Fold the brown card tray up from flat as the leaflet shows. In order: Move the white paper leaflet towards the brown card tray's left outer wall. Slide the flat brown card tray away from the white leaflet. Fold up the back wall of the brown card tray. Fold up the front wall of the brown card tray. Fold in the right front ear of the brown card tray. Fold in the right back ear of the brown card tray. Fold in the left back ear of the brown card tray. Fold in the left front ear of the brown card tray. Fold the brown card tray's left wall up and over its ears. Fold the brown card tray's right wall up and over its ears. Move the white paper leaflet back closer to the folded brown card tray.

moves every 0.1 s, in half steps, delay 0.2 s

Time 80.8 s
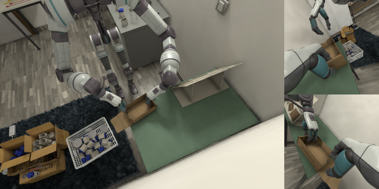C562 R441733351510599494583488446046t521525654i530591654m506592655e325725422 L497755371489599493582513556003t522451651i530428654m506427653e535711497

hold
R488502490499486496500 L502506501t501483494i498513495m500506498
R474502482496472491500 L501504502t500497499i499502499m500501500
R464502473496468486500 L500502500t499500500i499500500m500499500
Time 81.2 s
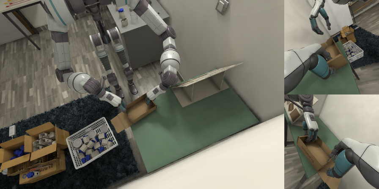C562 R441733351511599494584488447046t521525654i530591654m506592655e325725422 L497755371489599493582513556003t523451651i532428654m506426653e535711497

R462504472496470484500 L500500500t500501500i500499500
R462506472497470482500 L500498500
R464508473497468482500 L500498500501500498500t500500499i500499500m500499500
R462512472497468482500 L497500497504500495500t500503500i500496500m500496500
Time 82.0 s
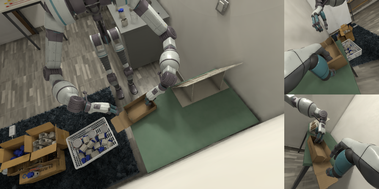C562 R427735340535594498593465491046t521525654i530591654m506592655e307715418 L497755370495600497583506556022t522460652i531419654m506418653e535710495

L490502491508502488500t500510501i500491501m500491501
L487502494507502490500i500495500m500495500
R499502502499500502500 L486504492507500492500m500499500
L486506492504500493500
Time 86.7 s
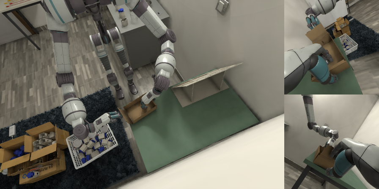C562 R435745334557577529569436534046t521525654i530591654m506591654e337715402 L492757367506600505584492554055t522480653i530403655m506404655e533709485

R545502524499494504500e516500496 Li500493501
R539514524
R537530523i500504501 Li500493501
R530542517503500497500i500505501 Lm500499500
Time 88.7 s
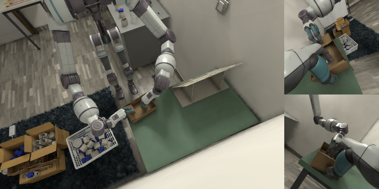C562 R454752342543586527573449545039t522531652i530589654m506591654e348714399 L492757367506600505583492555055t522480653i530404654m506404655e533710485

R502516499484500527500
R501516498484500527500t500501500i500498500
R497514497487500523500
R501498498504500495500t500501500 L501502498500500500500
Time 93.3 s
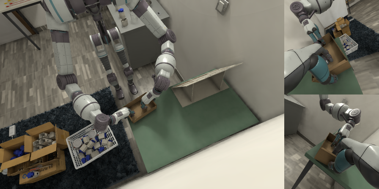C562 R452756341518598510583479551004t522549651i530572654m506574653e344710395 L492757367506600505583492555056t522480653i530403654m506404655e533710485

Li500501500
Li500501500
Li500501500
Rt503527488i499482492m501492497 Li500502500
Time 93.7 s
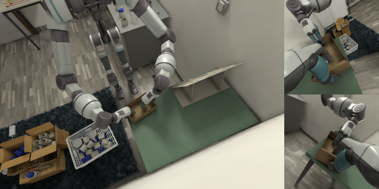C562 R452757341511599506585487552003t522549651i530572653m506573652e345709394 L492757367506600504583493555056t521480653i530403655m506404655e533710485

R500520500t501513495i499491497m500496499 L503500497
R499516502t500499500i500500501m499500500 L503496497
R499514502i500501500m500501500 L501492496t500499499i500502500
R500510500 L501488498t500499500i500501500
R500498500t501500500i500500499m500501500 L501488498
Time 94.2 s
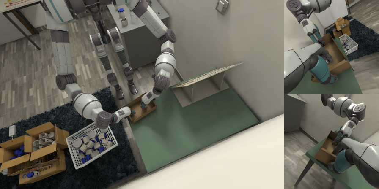C562 R452757341511599507585487552006t522548651i530573654m505575653e345709394 L492757367506600505583492555055t521480653i530404655m506404655e533710485

R500492500t500499500i500501500m500502500 L500490500
R501482502498500501500t500494500i500505500m500506500 L499482502496498507500
R505466504496500505500t500485501i500512501m500510501 L499468502489494518500
R503454505499500504500t500480501i500514501m500513502 L501458504482490526500
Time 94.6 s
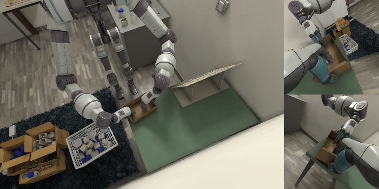C562 R452757341510599506585488552010t522545652i530575653m506576653e344710394 L492754367506600504583493555055t521480653i530405655m506404655e534709485

R498454506504500495500t499484501i500513501m500513501 L502454509480490527500
R493462504508500486500t499488501i500511500m500512501 L502462513480490527500
R487470502512500481500 L505472512480490525500
R484482499514500479500i500503500m500503500 L516488517481492524500
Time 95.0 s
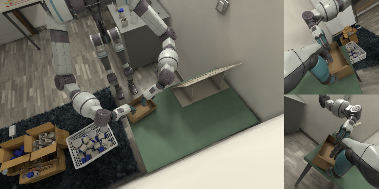C562 R452747342512599507584487552045t522526653i530591655m506592654e343708392 L492745367488599491579515559054t522479654i530405655m506404655e535711493

R480492498517500478500m500499500 L531500524484496520500
R472502488517500476500 L549508533486498519500
R458510473516500473500 L563510541487500517500
R462520472512500479500 L553518534488500513500
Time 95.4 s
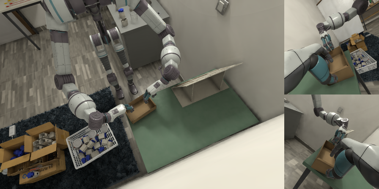C562 R449743342527595517581468550055t521521653i530596655m506596654e340710395 L496742371473594478572535560054t522479654i530405655m506404655e534714505

R479530486508500488500 L525530516491500510500
R497536497506500495500 L503536503496500507500
R501532498502500499500 L500534500
R501526498 L500528500
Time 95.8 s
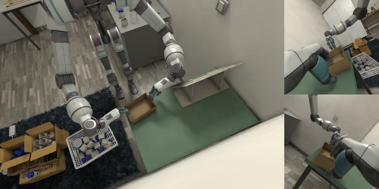C562 R444747339540589524576454546055t521521653i530596655m506596654e340712398 L504746376465589470568546556054t522479654i530405655m506404655e532716515

R500530500 L499534502
R502530501i499498500 L498534499m499503501
R502526499i499496500m500497500 L499532498i500501500m499506501
Ri500495500m500495500
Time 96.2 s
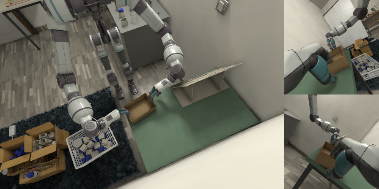C562 R444750339541588525575452546058t521521653i530599655m506598654e341713398 L504748377463587468567549555058t522479654i530403655m506399654e530717515

R498506491499500502500i500494500m500494500 Li500504500m499510502
R498502493i500494500m500493500 Lm499511502
Ri500493500m501493499 Lm499512501
Ri500496500m501494499 Lt500502500i501502500m499510501
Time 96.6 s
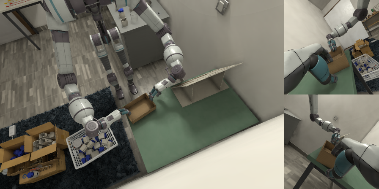C562 R444753339541588525575452546058t521521653i530598655m505599655e342714399 L504748377462586467567550555058t522479653i530402655m506399654e529718515

R502502499499500502500t500504500i500499500m500498499 Lt500506500i501498500m499507501
R510496509499500504500t500507500i500500499m500499499 Lt500509500i501493500m499503501
R517472513495504509500t500510500e480496498 L495514494t500511500i500488499m499498501
R518434511491508516500t500500499i500498500m500499500 L492488493t500509500i500487499m499496501
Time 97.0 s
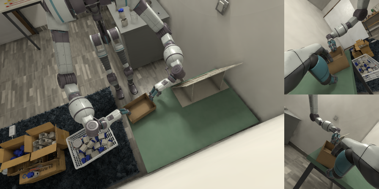C562 R445753340540588525575453546054t521523653i530597655m506597655e342714399 L504748377462586467567551554062t521483654i530402655m506399655e529718515

R516424509491516518500t501507498i500490499m500495499 L489466501508498494500i500493500m500494502
R517440513491524516500t501500500i500499500m500498500 L490448514505494497500i500499500m500494500
R519468520495530511500t500501501i500499500m500496500 L488454540502490499500m501496499
R521480521499534504500t500500501i500498501m500495501 L487464561500488500500
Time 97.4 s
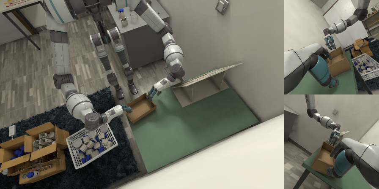C562 R448741342531594516584465542042t522530652i530591654m506594654e336712398 L503744376464588469567547557081t521493654i530389654m505394656e531717515

R522490519500536500500t500503500i500492500m500491500 L489474574500488500500
R522494519499538502500t500504500i500495500m500495500 L491480581499488502500
R524496519499538502500i500495500m500495500 L503484584499486502500
R527498520499538502500t500508498i500494499m500497499 L517492586499484502500
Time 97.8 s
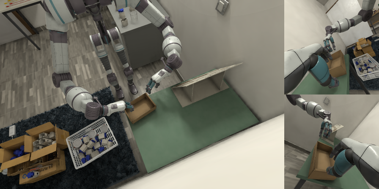C562 R452737345529595507593470520036t522531653i530588655m506587655e331714403 L501736389467588466562547563082t521493654i530390654m506391655e533713530

R529500521499538502500t502521494i500485496m500492497 L530498582497478503500
R529500521499536502500t500499500i500499500m500499500 L541504572494470505500
R529506521498536499500t500502500i500498500m500498500 L548512564493466504500
R531514522497538497500t499488503i500506502m500503502 L550516563493464502500
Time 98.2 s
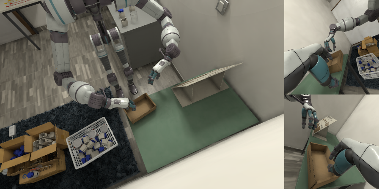C562 R458736349528596499596472493013t523545650i530576652m506580653e329719409 L505734407471587460551549570082t521493654i530390654m506391655e531708553

R531524524497538497500 L556524564495464503500
R533530524497538495500e544552584 L560530565493464502500
R534542520497538495500e554554595 L548528549495474503500
R533550514497538497500i500501500 L522516523498488501500
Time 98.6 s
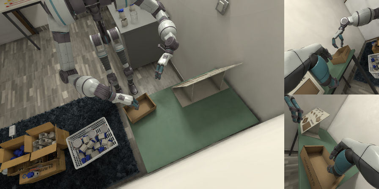C562 R465738353528595490590470468028t522534653i530582654m506583655e333727420 L517737420481584450530554578082t521493654i530390654m506391655e519706575

R530558505495534496500 L508506502501496498500
R526566497495530494500e532524568 L501504498
R522556488495522496500e519510528
R522530473496512499500
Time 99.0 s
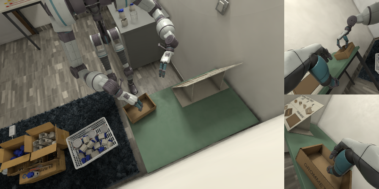C562 R471749355529594482577466446030t522533653i530583654m506583655e345736439 L522739424485583447523556580082t521493654i530390654m506391655e510706582

R523512465e522494473
R524504461e512484451
R523504457500502500500e511482447
R525502451500504500500e522484454
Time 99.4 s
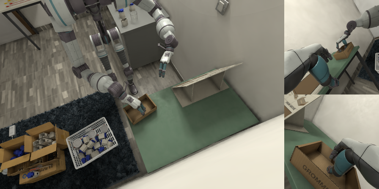C562 R476754349528593478572464441030t522533653i530583654m506583655e350737440 L521739424485583447523555580082t521493654i530391654m506391655e510706582

R529500444e532484455
R533500437498502499500e525474436
R535502431e525468430
R536500427500502500500e530464432
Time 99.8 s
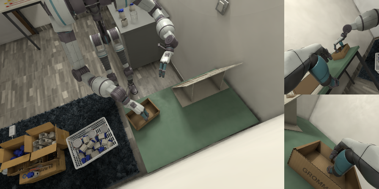C562 R482754338528593477571464440030t522533653i530583654m506583655e354733429 L521740424485583447523555580082t521493654i530390654m506391655e510706582

R538500428501502498500e530458427
R538500426499504498500e532458434
R536500425 L500500500
R538500428498502499500
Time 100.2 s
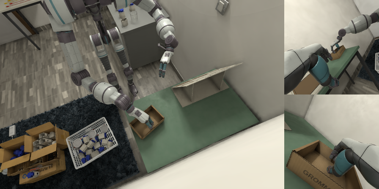C562 R490754322527593476570464439030t522533653i530583654m506583655e360725413 L521740424485583447523555580082t521493654i530391654m506391655e510706582

R536500427498502499500
R535500429
R531498436498502499500
R525500449
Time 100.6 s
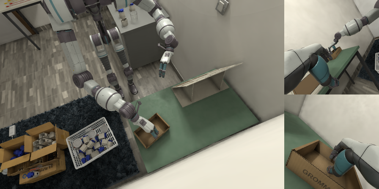C562 R498754306527593476569463438030t522533653i530583654m506583655e370717403 L521740424485583447523555580082t521493654i530391654m506391655e510706582

R517500470
R506500487
hold
hold
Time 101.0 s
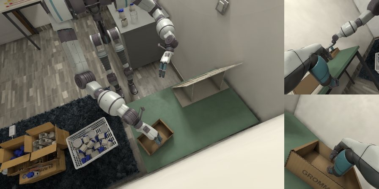C562 R502754297527593475569463437030t522533653i530583654m506583655e379710396 L521740424485583447523555580082t521493654i530391654m506391655e510706582

R499498502
R494482513t500496500i500504500m500504500
R488464521500498500500t500492500i500507500m500507500
R486446521501492498500t500491500i500509500m500509500
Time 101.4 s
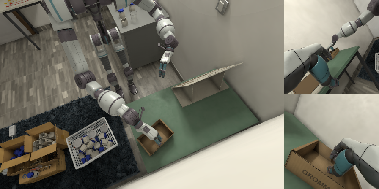C562 R502754297527593475569463438030t522533653i530583654m506583655e379710396 L521740424485583447523555580082t521493654i530391654m506391655e510706582

R488436513501486498500
R491430508502484501500
R493430510506484500500
R496442520518494495500t500499500
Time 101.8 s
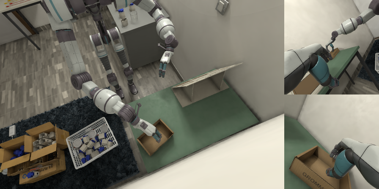C562 R500742301530592476572462442048t522524653i530592654m506593655e373710395 L521739424485583447523555580082t521493654i530391654m506391655e510706582

R498456527529506492500
R503466534536512492500
R506466537534512491500e504500499
R507468542533514493500e493490490
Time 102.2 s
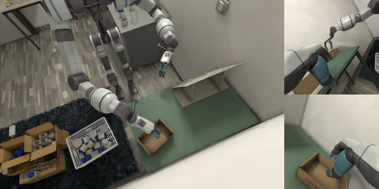C562 R499731306534594490571468438049t522523653i530593654m506593655e369707391 L521740424485583447523555580082t521493654i530391654m506391655e510706582

R507472546535514494500e493490490
R510472551536514492500e503502503
R513478554534512491500e509510511
R519476558533512493500e500502500
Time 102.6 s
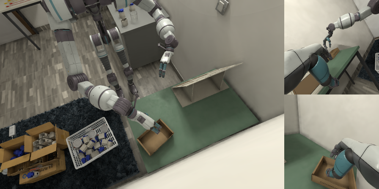C562 R501724316539591510562481424050t522523653i530593654m506593655e369706390 L521739424485583447523555580082t521493654i530391654m506391655e510706582

R521476558533514493500e499498498
R520480560533514493500e501502502
R521482562536512492500e498498499
R526486562536512492500e505504504
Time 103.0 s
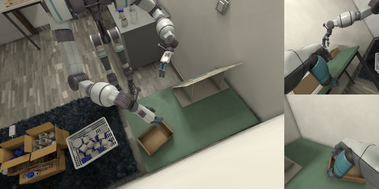C562 R505719330547584527553497415050t522523653i530593654m506593655e369707391 L521740424485583447523555580082t521493654i530391654m506391655e510706582

R528486560534514491500e505502504
R532490561533514493500e506502502
R533488560533512493500e503496497
R535494558534512491500e508498500
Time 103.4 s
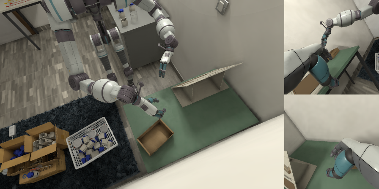C562 R511715344556572541544516412050t522523653i530593654m506593655e370708392 L521740424485583447523555580082t521493654i530391654m506391655e510706582

R538492557534514491500e519508514
R541494554534514491500e531520528
R545500553533512493500
R551504552527510493500
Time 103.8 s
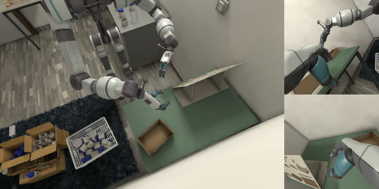C562 R520713356565557551537535414050t522523653i530593654m506593655e372708393 L521740424485583447523555580082t521493654i530391654m506391655e510706582

R560512553520508495500
R562526551
R557536546502502499500
R536526527
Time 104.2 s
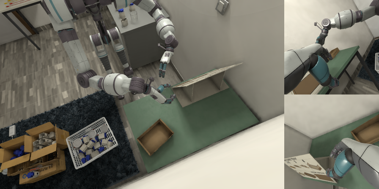C562 R532714368571544556533549419050t522523653i530593654m506593655e381713401 L521740424485583447523555580082t521493654i530391654m506391655e510706582

hold
R498500499
hold
hold
